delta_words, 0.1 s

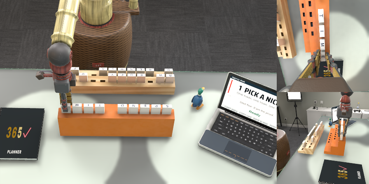R -220 1418 1103, 0 100 0, 2 0 -100, 21. Camera 1590, 3 77 64, 100 -4 0

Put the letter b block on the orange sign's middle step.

R up 2
